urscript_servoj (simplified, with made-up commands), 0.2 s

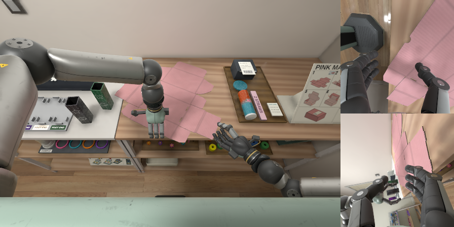R joints 47 71 -123 119 54 -2 -132, 443 -219 961, 82 53 -24, -20 -14 -97, 38, tips 0 -30 145, 23 26 147, 0 26 147, -23 26 147. L joints 88 19 -108 99 -71 -5 -10, 476 58 939, 0 -1 -100, 100 1 0, 85, tips 0 51 145, 23 -50 147, 0 -51 147, -23 -51 147. Torso joints 848. Base. Head 0 56. Camera 125 -1 1563, 56 0 -83, 0 -100 0
right: servoj([0.8133, 1.2415, -2.1437, 2.0690, 0.9387, -0.0333, -2.2999])
right: rq_move(178)
right: set_thumb([0.000, -0.030, 0.145])
right: set_index([0.023, 0.026, 0.147])
right: set_middle([0.000, 0.026, 0.147])
right: set_ring([-0.023, 0.026, 0.147])
left: servoj([1.5325, 0.3276, -1.8851, 1.7223, -1.2467, -0.0826, -0.1753])
left: rq_move(84)
left: set_thumb([0.000, 0.051, 0.145])
left: set_index([0.023, -0.050, 0.147])
left: set_middle([0.000, -0.051, 0.147])
left: set_ring([-0.023, -0.051, 0.147])
set_torso([0.848])
set_base([0.000, 0.000, 0.0000])
set_head([0.0008, 0.9763])

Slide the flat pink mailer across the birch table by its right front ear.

right: servoj([0.5780, 1.0046, -2.1087, 2.0678, 1.2732, -0.2044, -2.5206])
right: rq_move(198)
right: set_thumb([0.000, -0.025, 0.144])
right: set_index([0.023, 0.022, 0.146])
right: set_middle([0.000, 0.022, 0.146])
right: set_ring([-0.023, 0.022, 0.146])
left: servoj([1.5318, 0.3268, -1.8857, 1.7193, -1.2456, -0.0826, -0.1781])
left: set_thumb([0.000, 0.052, 0.145])
set_base([0.000, 0.000, -0.0005])
